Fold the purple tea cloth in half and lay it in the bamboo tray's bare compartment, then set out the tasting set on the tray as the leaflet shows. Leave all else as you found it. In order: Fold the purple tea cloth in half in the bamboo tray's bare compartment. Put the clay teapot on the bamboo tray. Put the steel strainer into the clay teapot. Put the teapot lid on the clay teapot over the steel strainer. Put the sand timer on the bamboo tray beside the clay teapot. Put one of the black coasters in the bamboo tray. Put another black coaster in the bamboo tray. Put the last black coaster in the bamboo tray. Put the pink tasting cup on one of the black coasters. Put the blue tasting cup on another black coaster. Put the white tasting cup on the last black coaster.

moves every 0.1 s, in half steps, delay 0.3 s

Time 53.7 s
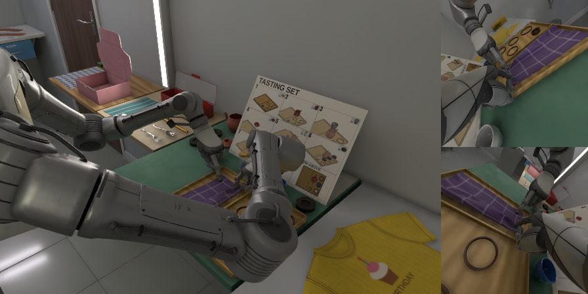C531 R520668454500600500442500582000t527586602i531619631m506544571r489541564e513608352 L486669492501600500433501574000t527415602i531381631m506456570r489459563e388635498

R510498486 Li501501500
R510498486i500498501
R510498486
R508498488i500498501
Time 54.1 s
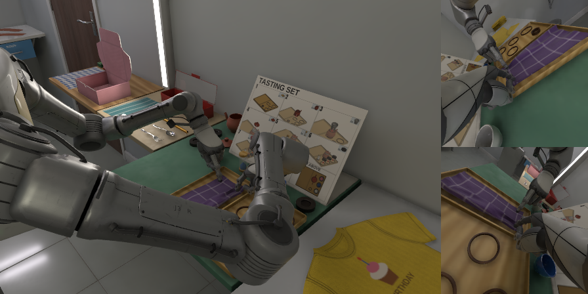C531 R522669452500600500442500582000t527586602i531620631m506544571r489541564e513608350 L486669492501600499433501574000t527415602i531381631m506456570r489459563e388635498

R504498493i500498501
hold
Ri500498500
Li500502500
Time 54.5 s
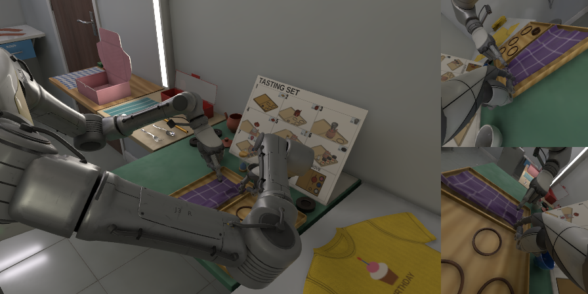C531 R525669449500600500442500582000t527586602i531619631m506544571r489541564e513608349 L486669492501600500433501574000t527415602i531381631m506456570r489459563e388635498

hold
Ri500501500
Ri500502500
hold
Li500502501
hold
R499490498 L498490499
R499474498 L498474499
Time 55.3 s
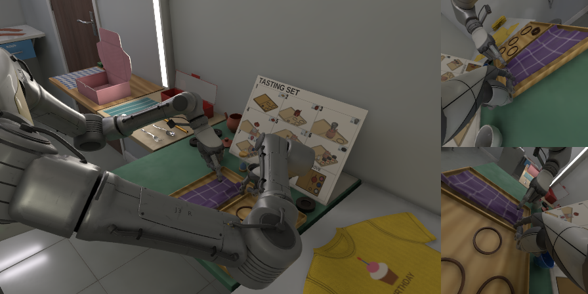C531 R525669449500600500442500582000t527586602i531619631m506544571r489541564e513608348 L486669492501600500433501574000t527415602i531381630m506456570r489459563e388635498

R499458496 L498458499
R499448491 L498448499i500499500
R498444479 L496442507
R498438460 L491436516
R500438444 L487430523e510476522
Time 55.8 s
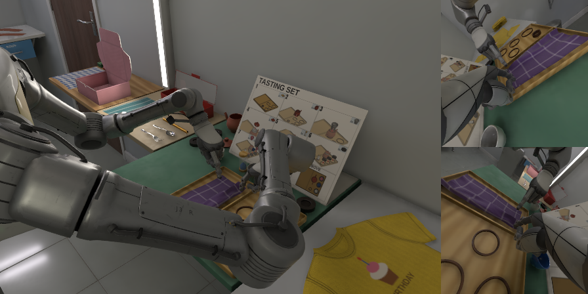C531 R525664449500600500442500582000t527586602i531619631m506544571r489541564e515606347 L486664492501600500433500574000t527415602i531383631m506456570r489459563e388634499

R500438437 L484426531
R500446444 L485434529
R499460456 L489450524
R500476473 L491470514
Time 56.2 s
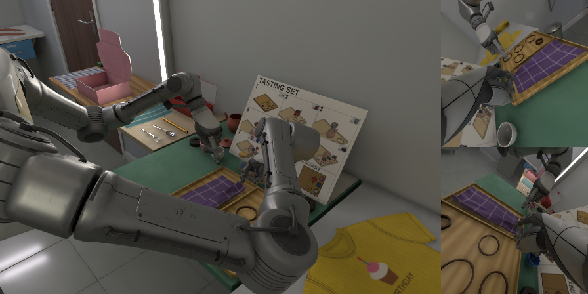C531 R525652442501600500442500582000t527586602i531619631m506544571r489541564e518601339 L485651496501600500433500574000t527415602i531382631m506456570r489459563e389629504

R499490489 L496486505
hold
R498498499
hold
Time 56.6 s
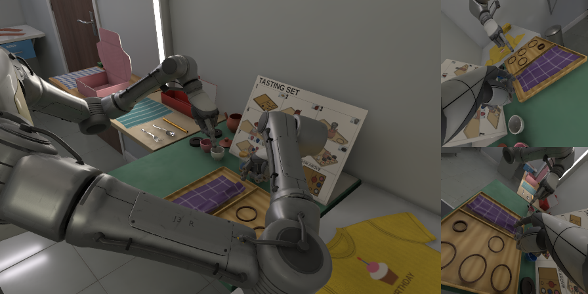C531 R525643433501600501442500582000t527586602i531619631m506544571r489541564e519597329 L483641501501600500433500574000t527415602i531382631m506456570r489459563e389625508

Lt499502502m500501499
Lt496514515i498501501m500504510
Lt489549533i496504503m500491540r500499503
Lt485577530i495505503m501455561r500499505
Lt487569516i496505503m502431551r500498506
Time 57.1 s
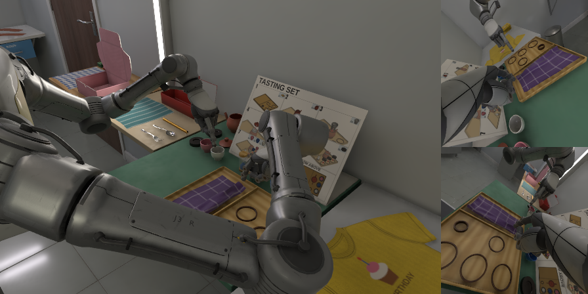C531 R525643432500600500442500582000t527586602i531619631m506544571r489541564e519596329 L482640501500600500433500574000t527415602i531382631m505456570r489459563e389624508

Lt492548499m501443522r500498505
Lt496524496m500471503
Lt498512497m500490499
hold
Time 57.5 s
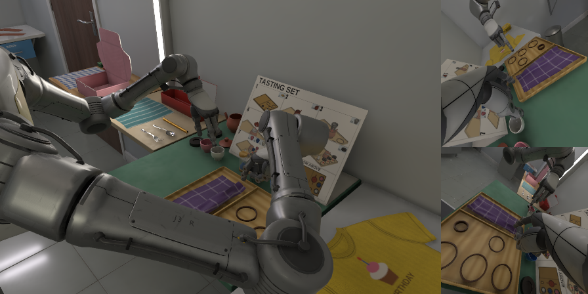C531 R525643432500600500442500582000t527586602i531619631m506544571r489541564e519596329 L482640501500600500433500574068t512486638i526386634m507418633r489458568e389624508

Rt499498503
Rt496485516i498498501m500498511
Rt489451533i496496502m500510541r500500502
Rt485423530i495494503m500544560r500501505
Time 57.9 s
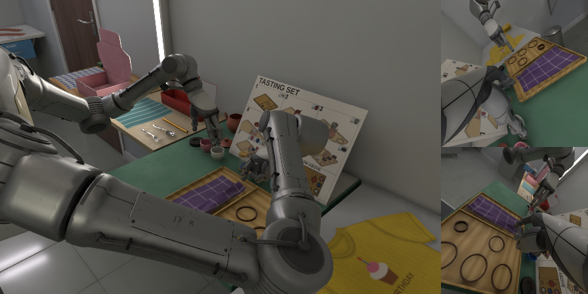C531 R525643432500600500442500582000t527586602i531619631m506544571r489541564e519596329 L482640501500600500433500574104t509509633i525389635m507388635r489457571e389624508

Rt486425514m502567549r500501505
Rt492452499m501556521r500502505
Rt497477496m501529503
Rm500510499r500501502
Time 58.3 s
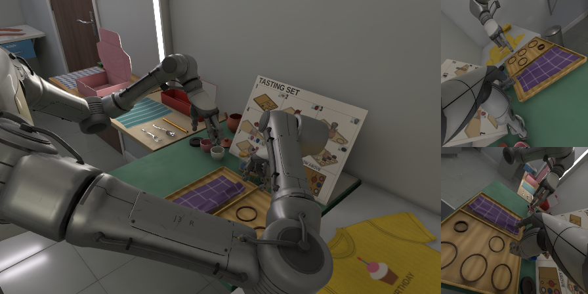C531 R525643432500600500442500582009t520555628i528616633m505545600r489541565e519596329 L482640501500600500433500574104t509510633i525389635m507387635r489457571e389624508

hold
L498496499
R499496498e505500504 Le508504502
Re505504504 Le510512503
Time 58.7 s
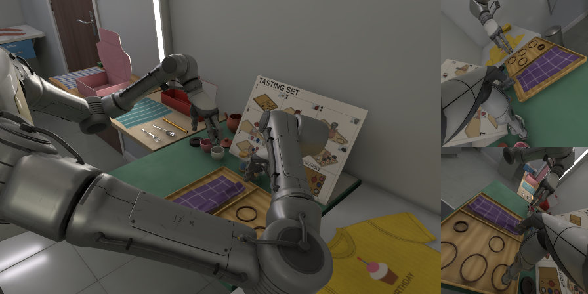C531 R525643432500600500442500582104t509491633i526613634m507611635r489543571e519596329 L482640501500600500433500574104t509510633i525389635m507387635r489457571e389624508

Re507512504 Le511516505
Re506516506 Le512516508
Re506518506 Le514520510
Re506520506 Le515520511
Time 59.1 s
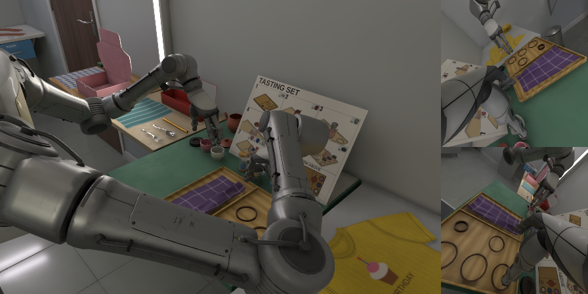C531 R525643432500600500442500582104t509490633i526613634m507613635r489543571e520597329 L482640501501600500433500574104t509510633i525389635m507387635r489457571e390626509

Re506520506 Le516522509
Re506518506 Le514520509
R498498499e506518508 Le514516509
Re504516507 Le511514505
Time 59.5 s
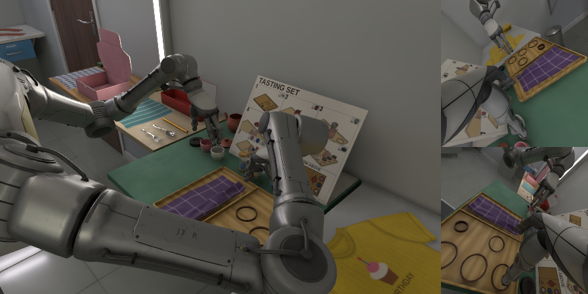C531 R525643432500600500442500582104t509490633i526613634m507613635r489543571e521600329 L482640501501600500433500574104t509510633i525389635m507387635r489457571e392630511

R498500499e502512507 L499500498e510510503
Le506506502
hold
hold
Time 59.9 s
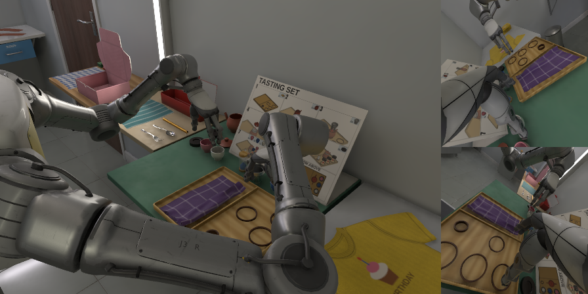C531 R525643432500600500442500582104t509490633i526613635m507613635r489543571e522604329 L482640501501600500433500574104t509510633i525389635m507387635r489457571e394634512

hold
R500488494500506500500t501506501i500493501m500496500 L500488506501494498500t501495501i500501500m500504500
R506474487500512500500t501509501i500490501m500492500 L502478515499490498500t501493501i500503500m500506500
R520466468500522500500t502511500i500489500m500490500 L502480542497484495500m500506500
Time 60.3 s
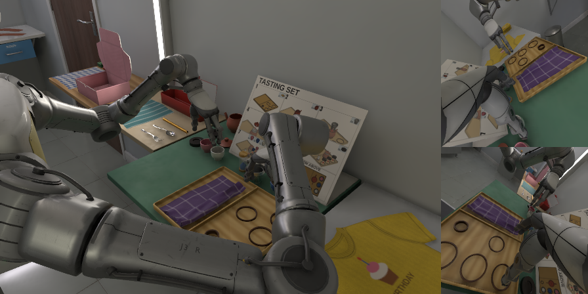C531 R525643432500600500442500582104t509490633i526613634m507613635r489543571e522605329 L482640501501600500433500574104t509510633i525389635m507387635r489457571e394634513

R535464448500528500500t502510500i500490500m500489500 L504494570496478493500t501497500i501498499m500505501
R546462432502526501500t502510500i500490500m500489500 L504506589496478493500i501496498m500503500
R551460423502522501500t501505500i500494500m500494500 L506510596498482493500
R554460418499524502500t501504500i500496500m500495500 L509512599498480493500t500498500i500493498m500501500
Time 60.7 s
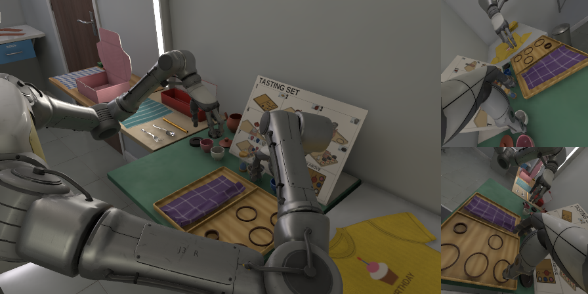C531 R529638428500600500452500588085t510501634i526600635m507603635r489543571e522602325 L483637507503600499426503568092t510503634i525397637m507394635r489457571e393633514

R554460418499526502500i500499500m500499500 L516514599498476493500t500493501i500496499m500504500r500499497
R554462418500526500500t500506500i500497500m500497500r500500498 L525516596499476491500t500501500i500495498m500499500r500500501
R556462419500526500500t500502500i500499500r500500501 L535514592497476491500i500498498m500499500r500500501
R556464419500524500500t500503500i500498500m500498500r500501500e481462446 L545514587497474491500
